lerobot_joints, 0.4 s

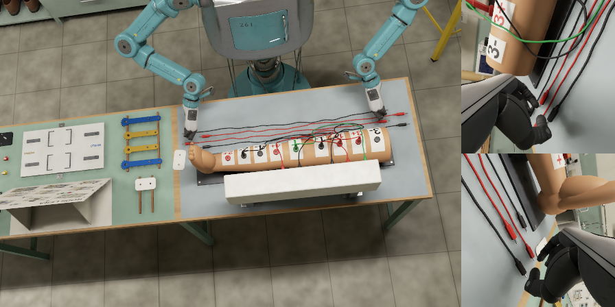R joints 11 55 -53 120 -10 -79 56, 353 -335 39, 1 -45 -89, 100 1 0, 8, tips 18 31 106, 18 64 108, 6 44 74. L joints 27 71 -73 114 -4 -63 70, 362 424 32, 1 45 -89, -100 1 0, 8, tips 17 -30 106, 18 -64 107, 7 -43 74. Torso joints 390. Base. Camera 1070 14 1808, -32 -10 -94, 8 99 -13
{"right_j1.pos": 10.7, "right_j2.pos": 54.9, "right_j3.pos": -53.4, "right_j4.pos": 120.5, "right_j5.pos": -9.6, "right_j6.pos": -79.2, "right_j7.pos": 56.5, "right_grip.pos": 8, "right_thumb_x.pos": 17.9, "right_thumb_y.pos": 31.0, "right_thumb_z.pos": 106.2, "right_index_x.pos": 17.6, "right_index_y.pos": 63.7, "right_index_z.pos": 108.0, "right_middle_x.pos": 6.5, "right_middle_y.pos": 43.7, "right_middle_z.pos": 74.0, "left_j1.pos": 27.1, "left_j2.pos": 70.6, "left_j3.pos": -73.3, "left_j4.pos": 113.8, "left_j5.pos": -3.9, "left_j6.pos": -63.1, "left_j7.pos": 69.8, "left_grip.pos": 8, "left_thumb_x.pos": 17.2, "left_thumb_y.pos": -30.4, "left_thumb_z.pos": 106.3, "left_index_x.pos": 17.7, "left_index_y.pos": -63.6, "left_index_z.pos": 107.5, "left_middle_x.pos": 6.6, "left_middle_y.pos": -43.2, "left_middle_z.pos": 74.4, "t1.pos": 389.9, "forward.pos": 0.0, "left.pos": 0.0, "turn_left.pos": 0.0}

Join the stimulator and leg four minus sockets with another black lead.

{"right_j1.pos": 9.9, "right_j2.pos": 51.9, "right_j3.pos": -54.1, "right_j4.pos": 114.7, "right_j5.pos": -12.2, "right_j6.pos": -76.6, "right_j7.pos": 58.1, "right_grip.pos": 8, "right_thumb_x.pos": 17.7, "right_thumb_y.pos": 30.6, "right_thumb_z.pos": 105.6, "right_index_x.pos": 17.6, "right_index_y.pos": 63.9, "right_index_z.pos": 107.2, "right_middle_x.pos": 6.4, "right_middle_y.pos": 43.4, "right_middle_z.pos": 73.8, "left_j1.pos": 25.5, "left_j2.pos": 68.1, "left_j3.pos": -73.8, "left_j4.pos": 109.4, "left_j5.pos": -6.7, "left_j6.pos": -60.8, "left_j7.pos": 71.4, "left_grip.pos": 8, "left_thumb_x.pos": 17.1, "left_thumb_y.pos": -30.2, "left_thumb_z.pos": 106.3, "left_index_x.pos": 17.3, "left_index_y.pos": -63.3, "left_index_z.pos": 107.3, "left_middle_x.pos": 6.6, "left_middle_y.pos": -43.2, "left_middle_z.pos": 74.5, "t1.pos": 390.0, "forward.pos": 0.0, "left.pos": 0.1, "turn_left.pos": 0.0}
